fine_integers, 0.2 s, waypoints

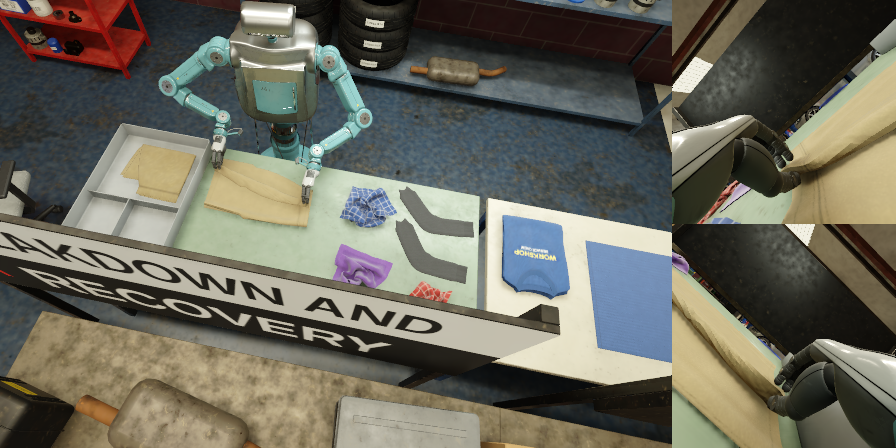R 420 -251 36, 61 -6 -79, 79 -7 61, 17, tips 15 31 125, 21 62 126, 4 63 126. L 581 169 36, 62 -6 -79, -78 7 -62, 17, tips 15 -30 124, 21 -63 125, 4 -62 125. Base. Camera 1509 266 1585, -46 3 -89, -4 100 5
41980,-25093,3562,19143,17456,5940,1678,1483,3080,12453,2114,6230,12551,402,6286,12560,58131,16901,3592,-17607,19308,-6727,1706,1500,-3046,12447,2106,-6275,12540,425,-6230,12534,0,0,0

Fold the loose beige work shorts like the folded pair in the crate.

41782,-25090,3563,19143,17457,5943,1614,1516,3121,12475,2135,6238,12521,404,6275,12563,57980,16944,3542,-17607,19309,-6730,1635,1496,-3020,12415,2107,-6286,12496,424,-6265,12525,-21,-3,-1
